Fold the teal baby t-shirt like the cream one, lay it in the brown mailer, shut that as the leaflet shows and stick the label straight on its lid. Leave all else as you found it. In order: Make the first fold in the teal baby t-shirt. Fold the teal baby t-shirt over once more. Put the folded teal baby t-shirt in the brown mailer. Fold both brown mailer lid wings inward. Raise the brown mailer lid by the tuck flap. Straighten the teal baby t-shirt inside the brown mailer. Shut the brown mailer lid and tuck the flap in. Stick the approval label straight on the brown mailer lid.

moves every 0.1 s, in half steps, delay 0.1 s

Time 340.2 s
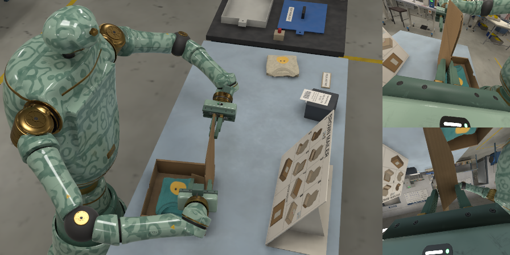C541 R507782513510531595400501510037e430756455 L516780562476531408403500525006e487757670

R503498511500502500495
R502500510
R502500507500500500495
R503500508
R503500508500500500493
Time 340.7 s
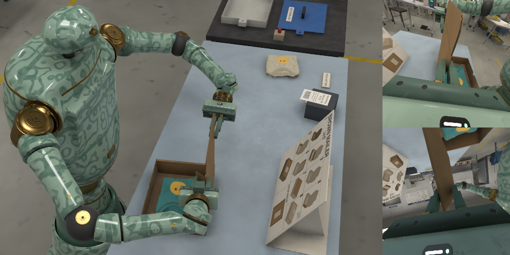C541 R507782515510531595401501510027e431756455 L516780562476531408403500525006e487757670

R503500508500502500495
R503500508500500500493
R504500507
R504500504500500500496
R502500504
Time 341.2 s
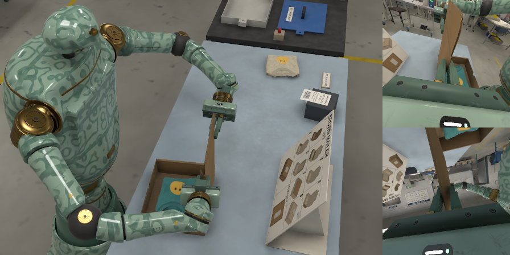C541 R509782517510531595401501510016e432756456 L516780562476531408403500526006e487757670

hold
hold
R500498500500500500493
R501498501
hold
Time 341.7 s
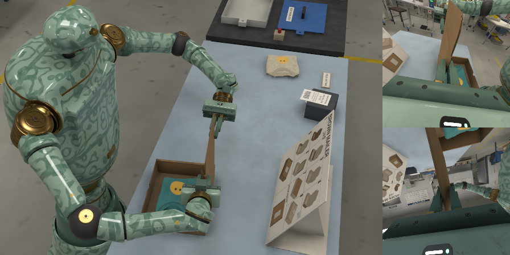C541 R509782517510531595401501510012e432756456 L516780562475531408403500526006e487757670

hold
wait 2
R499498501500500500509
R497498500500500500517
R496498499
R494500495500502500507
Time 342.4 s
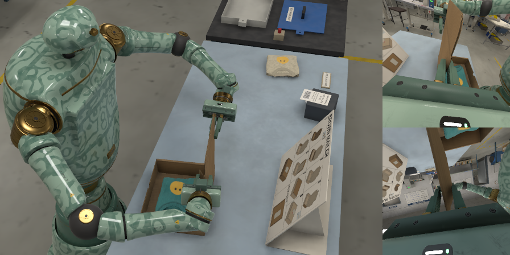C541 R509781517510531594400501510029e432756456 L516780562476531408403500525006e487757670

R494500492
R494500492500500500506
R494498489
R494498486500500500507
R494500480
